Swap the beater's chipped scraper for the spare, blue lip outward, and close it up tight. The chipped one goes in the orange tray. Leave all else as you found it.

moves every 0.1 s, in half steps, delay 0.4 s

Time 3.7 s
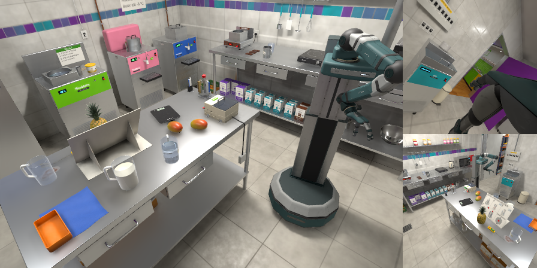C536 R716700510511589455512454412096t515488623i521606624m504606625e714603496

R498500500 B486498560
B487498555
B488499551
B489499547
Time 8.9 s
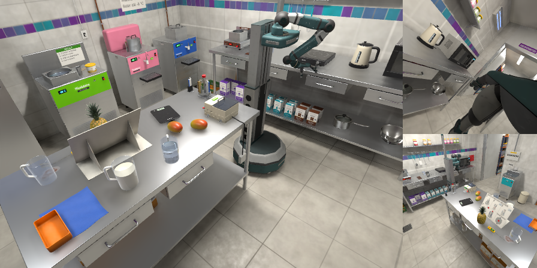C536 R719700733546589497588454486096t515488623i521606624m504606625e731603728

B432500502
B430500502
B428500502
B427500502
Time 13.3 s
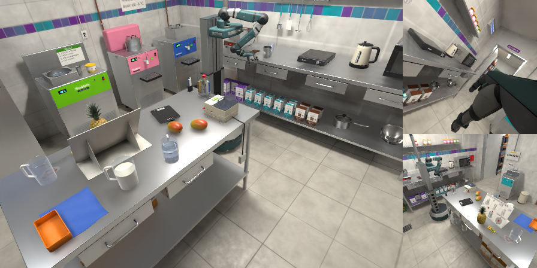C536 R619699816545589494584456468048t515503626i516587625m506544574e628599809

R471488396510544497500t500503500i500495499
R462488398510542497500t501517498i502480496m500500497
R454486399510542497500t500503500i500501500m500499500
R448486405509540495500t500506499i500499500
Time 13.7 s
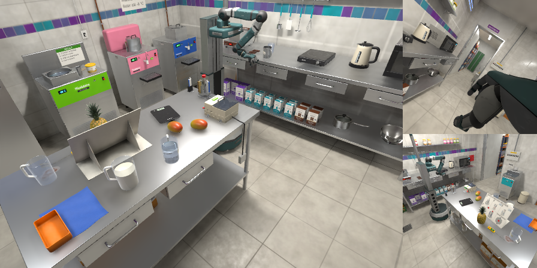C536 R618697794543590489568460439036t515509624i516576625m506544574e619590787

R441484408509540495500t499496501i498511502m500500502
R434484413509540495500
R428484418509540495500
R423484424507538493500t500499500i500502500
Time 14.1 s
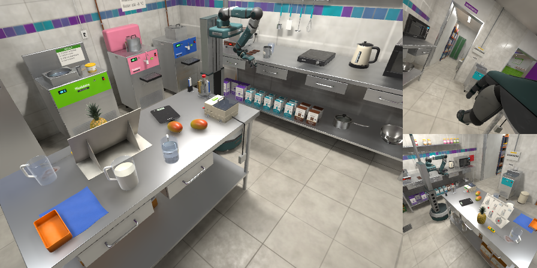C536 R611694772541590483544465417017t516522624i517564624m506544573e605581770

R418482429507538493500
R414482433507538493500
R409482438505538495500
R406482444505536495500
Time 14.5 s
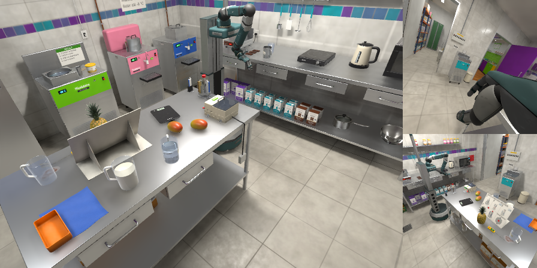C536 R597691754539589478516470406026t515518625i515574625m506544575e587573758

R404482449505536493500
R401482457505536493500
R398480465505536493500
R395480473503536492500
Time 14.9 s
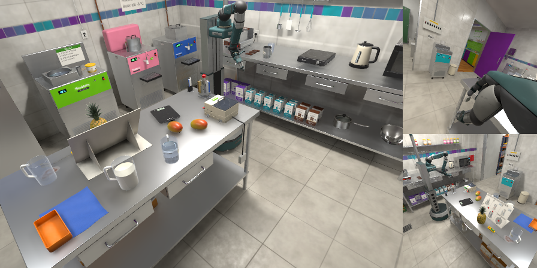C536 R580687739537588472488475404027t515518625i515575625m506544575e569566753

R392480478503536492500
R391480484503536492500
R393480488503534492500
R392480492501534492500
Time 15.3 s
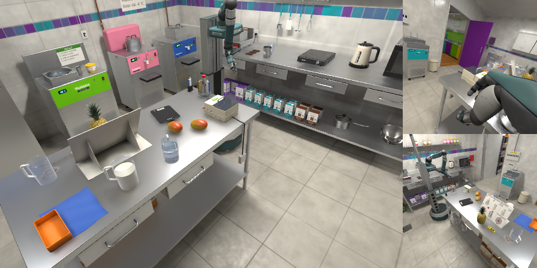C536 R559683730534587466461480410027t515518625i515575625m506544575e551559752

R391478498501534492500
R390478506501534492500
R391478514501534492500
R394478523501534492500
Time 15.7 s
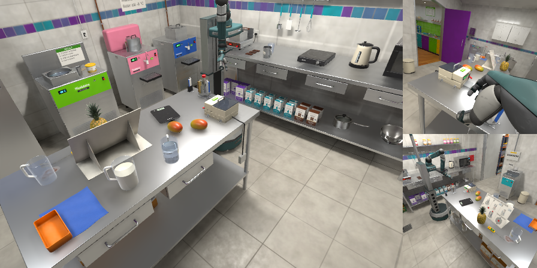C536 R537679726530586459438485423027t515518625i515575625m506544575e534552756

R395478531501534494500
R397478535499534494500
R396478537499532494500
R403480536499530494500
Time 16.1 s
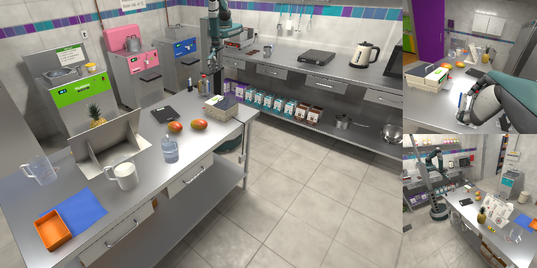C536 R514674726525585453420490441027t515518625i515575625m506544575e520546763

R407480535499530494500
R417482532499526494500
R430484527501522496500
R451490520500514498500
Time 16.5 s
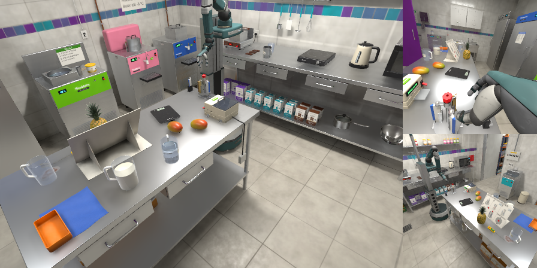C536 R490668734516583446406496465027t515518625i515575625m506544575e507539776

R476496511
R494500503500502500500
hold
hold
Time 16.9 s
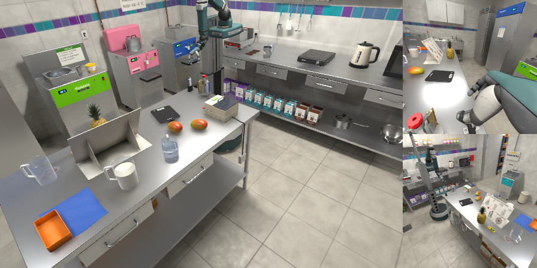C536 R474665739510582443402500482027t515518625i515575625m506544575e502536783

R509504491500496500500
R528512473500490500500
R546518453500484500500
R560524437500480500500
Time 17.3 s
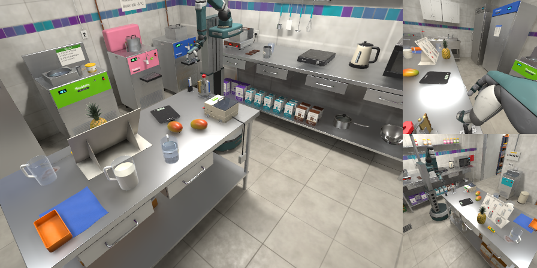C536 R472665740509582443401500484027t515518625i515575625m506544575e501536783

R565526432500478500500
R567526432500478500500
R562524437500480500500
R555522445500482500500
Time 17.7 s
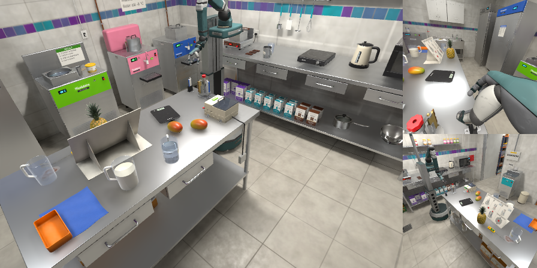C536 R479668733514582444403500476027t515518625i515575625m506544575e505539777

R546516455500486500500
R537512466500490500500
R525508479500494500500
R511504489
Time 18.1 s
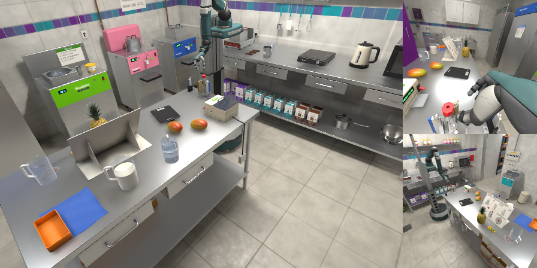C536 R493673719522582447408500461027t515518625i515575625m506544575e511545768

hold
hold
R500500500
R489508495500502500500
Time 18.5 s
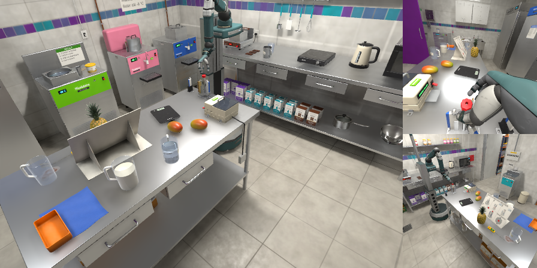C536 R499676714526582449411500455027t515518625i515575625m506544575e514547765

R479518491500504500500
R479526491
R487530494500502500500
R492530499
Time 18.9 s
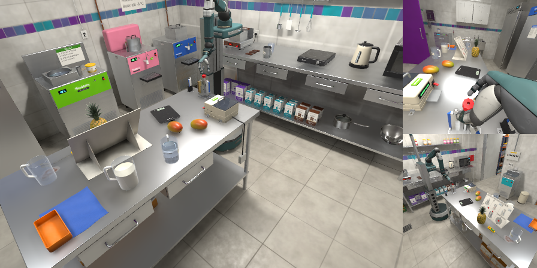C536 R498676713526582449411500455027t515518625i515575625m506544575e514548765

R498524502
R498514502
hold
hold
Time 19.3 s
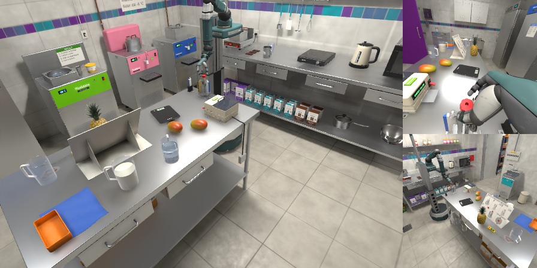C536 R495682711525582449410500457027t515518625i515575625m506544575e512552763

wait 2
Rt500507500i500494500
Rt500505499i500496499m500500499
Rt501519496i502482496m500500497
Rt500501500i500496500m500500499
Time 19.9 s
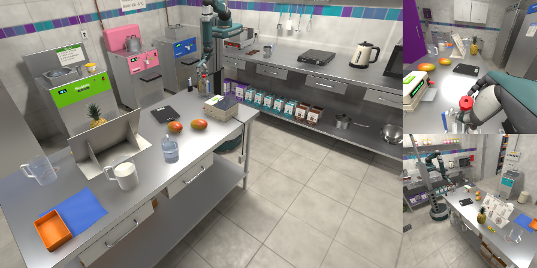C536 R495684711525582448410500457027t515518625i515575625m506544575e511555762

Rt500498500m500500501
Rt501510498i501494499m500500501
Rt502528491i503476491m500500498
Rt505543481i506463481m500500497
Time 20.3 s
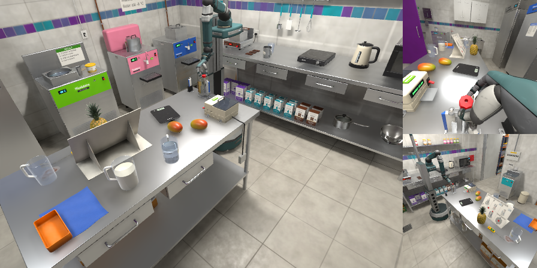C536 R495684711525582449410500457016t515524624i516566624m506544573e511555762

Rt505543481i506464481m500500497
Rt506543480i507463480m500500497
Rm500500497
Rm500500497
Rt506542481i507464481m500500497
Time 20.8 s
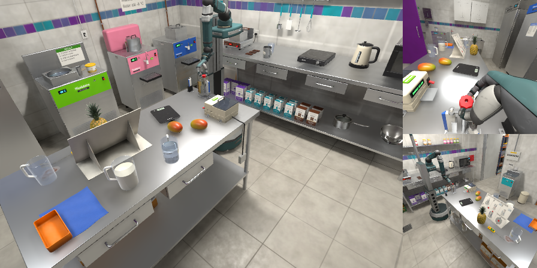C536 R495684711525582449410500457014t515526624i516565624m506544571e511555762

Rt505539483i506466484m500500497
R499498496509492505500t505537484i506468485m500500497
R499498496519482510500t505536485i506469486m500500497
R499498494523478513500t504534486i505471487
R499498494520476515500t503533487i505472488m500501498
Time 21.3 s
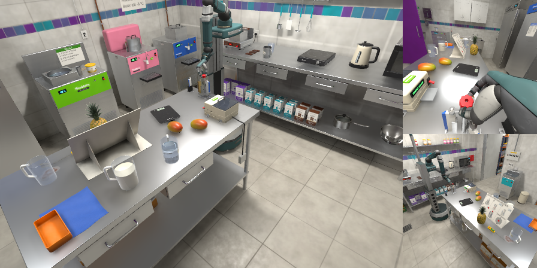C536 R495684711525582449410500457014t515526624i515565624m506544567e511555762

R501496494520476515500t503533488i505473489
R501498492520476515500i503471488
R501498492518474514500t503534487i505470487
R501498494516474516500t502533487i505472488
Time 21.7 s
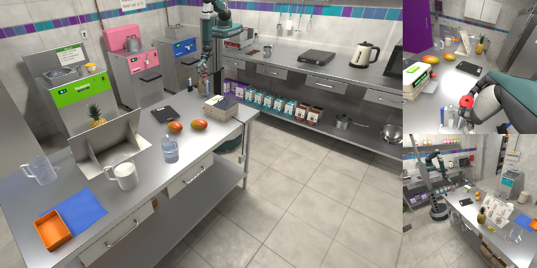C536 R495684711524591465417500444014t516526624i517565624m506544564e512551763

R501498494516472516500t502532488i505473489
R503498494514472516500i504474489
R503500494512472516500i503473488
R503500494512472518500
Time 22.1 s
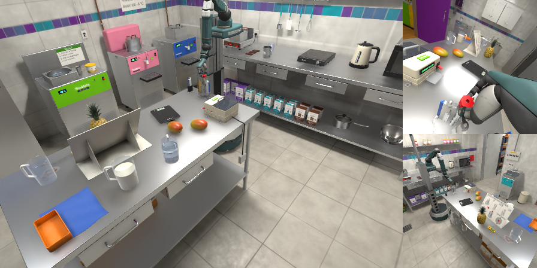C536 R495684711519596479427500432015t516525624i515564624m506545563e513549764

R503500492512470518500t510539483i497467482
R503500494510470517500t512541481i501464480
R501500496508472517500t512541482i503465482
R500500498508474517500t510539483i505468484
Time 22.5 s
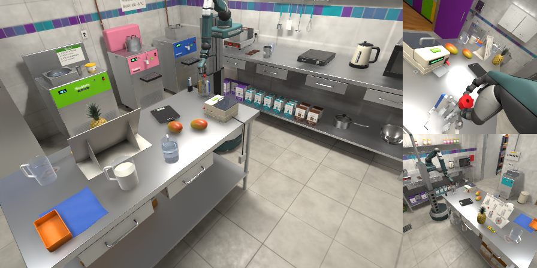C536 R495684711511599492442500418013t510526623i524564625m506545563e515548764

R502500498505482511500t507537485i504470487
Rt505535486i505472488
Rt504533487i504474489
Rt503532488i504475489
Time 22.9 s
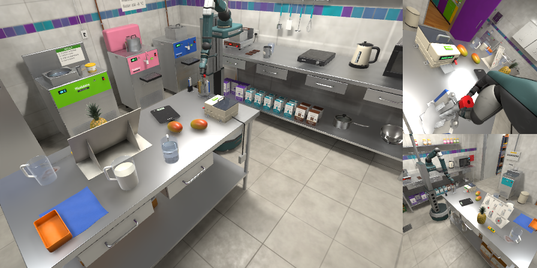C536 R496684710499600501461500408014t515525624i516564624m506545563e516548764

Rt502524493i502481493
Rt504508498i495491497
R498500498t502499500i498501500
Rt502497500i500503500
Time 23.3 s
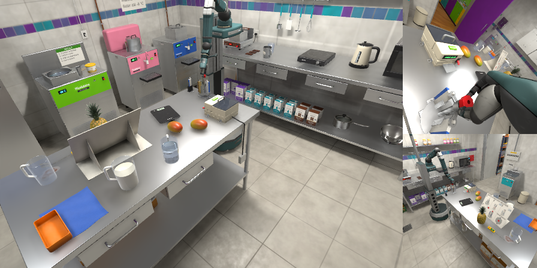C536 R496684711495600502465500406014t515525624i521564625m506545563e516547764

Rt502496500i499505500
Rt501492500i500512501m500499505
Rt500492500i500509501m500498507
R498500502500500500500t499496500m500499509
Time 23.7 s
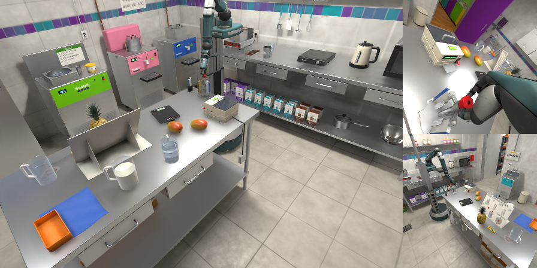C536 R496684710495600502466500406018t516522624i515566625m506545563e516548764

Rt499500500
R500500500t499502500m500501504
R502500500500502500500t499502500m500500502
R500498502497508494500m500500502
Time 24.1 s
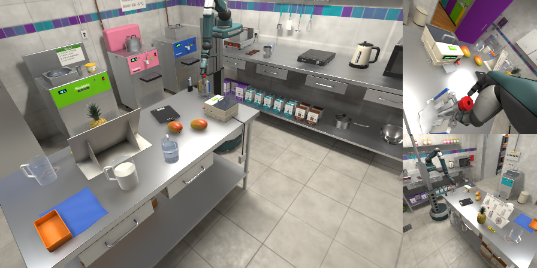C536 R496684710495600502466500406029t517515624i515576625m506543568e516548764

R499496508495516491500
R497496524497514494500
R497498538
R505500521
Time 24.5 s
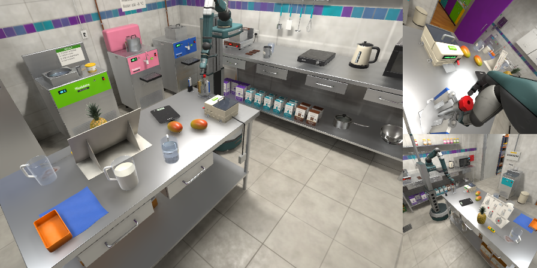C536 R496684710497600501463500407028t515517624i515576625m506543573e516547764

R514502498500498500500
R523502493502494500500i501495500
R528502500502494500500i501494500
R529502510i502493500
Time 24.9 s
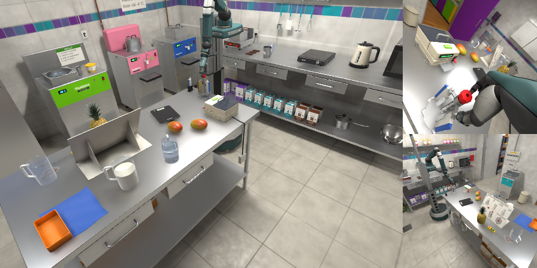C536 R496683715500600500457499410030t515517624i515580626m506543574e515546765

R524502515500496500500i502491499
R517502490502496500500i501488499
R505502458502496498500i500486499
R479500447500500500500
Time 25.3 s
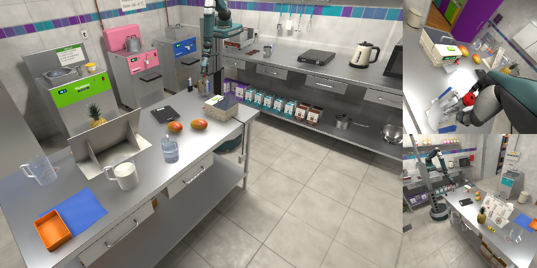C536 R499683714500600499460499408031t515517624i514582626m506543574e517546765

R457500458500504500500i500502500
R460498485500506500500i499505500
R473498507500506500500
R474500511498506500500t494505500
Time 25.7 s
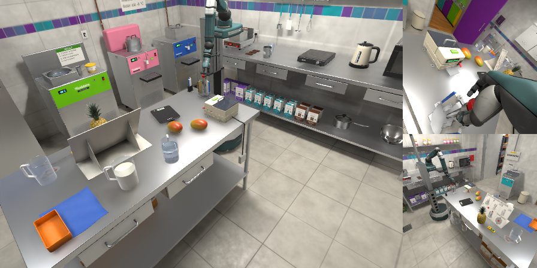C536 R500683708500600500462500408025t515517624i516571625m506543574e519547763

R469500502498506500500t493507499i500501500
R471500488t493509499
R478500485500502502500t495512499
R487500510500502502500t499514499
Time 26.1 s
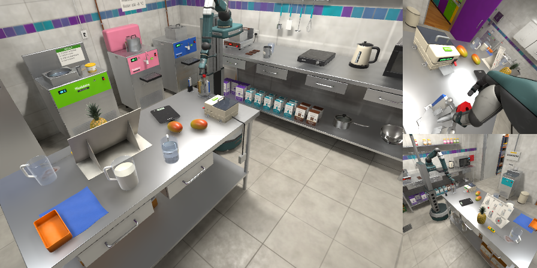C536 R494683708500600500458500409034t520511625i515575625m506543574e516548764

R499500542500504500500t503514499
R521498553500500500500t503507500
R541498543500496500500t503498501
R540500515500494500500t502494501
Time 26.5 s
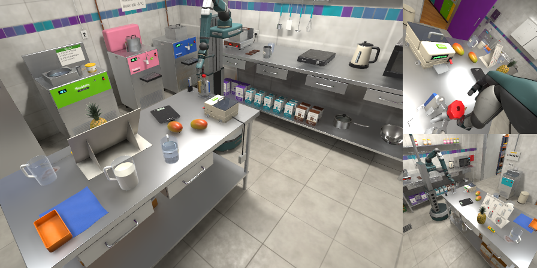C536 R489683708500600500455500410028t511517624i515576625m506543574e513549765

R529502492500494500500
R528502489500494500500
R531502498502494500500i502495500
R529502510502494500500i502494500
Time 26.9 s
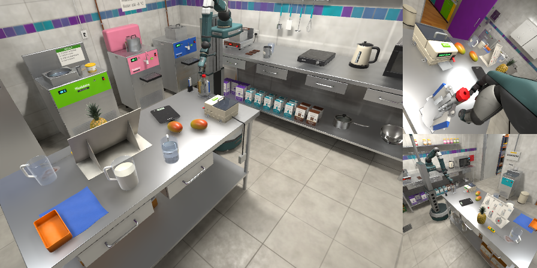C536 R495683716500600500456500410024t514522624i515578625m506543574e514546766

R525502513i502491500
R518502488500496498500i501489500
R505502458500496498500i500487500
R479500447500500500500
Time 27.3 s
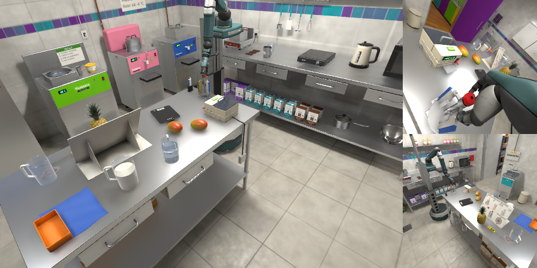C536 R500683714500600500461499408031t515518624i515583625m506543574e518545765

R457500458500504500500i499501500
R460498485500506500500i499504500
R471498508500506500500t500501500
R472500511500506500500t495505499
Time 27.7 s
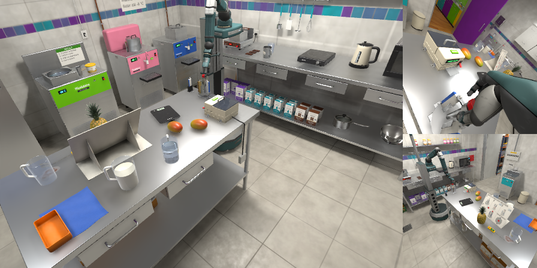C536 R502683709500600500462500407026t515517624i516572625m506543574e519546763

R470500500500506500500t493507499i500501500
R471500488t493509499
R478498485498502502500t495512499
R487498510498504502500t499514499
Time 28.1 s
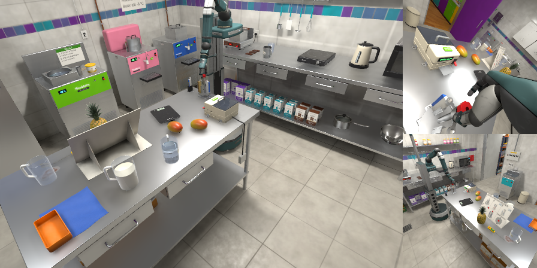C536 R495683708500600500458501409033t520512625i515575625m506543574e516548764

R499500542t503513499
R521500553500500500500t503506500
R541498543500496500500t503498501
R540500515500494500500t502495501
